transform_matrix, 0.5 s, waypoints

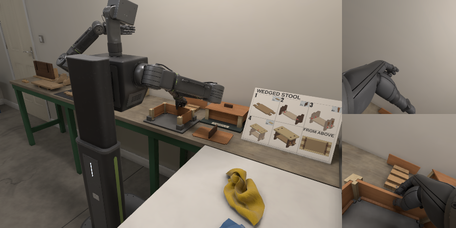R 489 -78 76, 6 30 -95, 99 -17 1, 2, tips 11 32 105, 20 45 106, 5 48 105, -9 36 47, -18 35 42. L 435 251 564, 38 -92 -9, -92 -39 1, 81, tips 13 10 103, 18 -89 104, 3 -89 105, -11 -90 102, -24 -88 86. Base. Camera -702 -812 617, 77 51 -39, 55 -83 0
right matrix: 0.160 0.985 0.062 0.489 0.937 -0.171 0.304 -0.078 0.310 0.009 -0.951 0.076; gripper: 0.002; thumb: 0.011 0.032 0.105; index: 0.020 0.045 0.106; middle: 0.005 0.048 0.105; ring: -0.009 0.036 0.047; little: -0.018 0.035 0.042
left matrix: 0.040 -0.922 0.385 0.435 -0.077 -0.387 -0.919 0.251 0.996 0.007 -0.087 0.564; gripper: 0.081; thumb: 0.013 0.010 0.103; index: 0.018 -0.089 0.104; middle: 0.003 -0.089 0.105; ring: -0.011 -0.090 0.102; little: -0.024 -0.088 0.086
base: 0.000 0.000 0.000

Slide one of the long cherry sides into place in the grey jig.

right matrix: 0.097 0.994 0.054 0.489 0.941 -0.109 0.320 -0.106 0.324 0.019 -0.946 0.076; gripper: 0.016; thumb: 0.012 0.023 0.104; index: 0.021 0.055 0.105; middle: 0.005 0.056 0.105; ring: -0.009 0.036 0.049; little: -0.018 0.034 0.044
left matrix: 0.039 -0.922 0.385 0.436 -0.078 -0.387 -0.919 0.252 0.996 0.006 -0.087 0.564
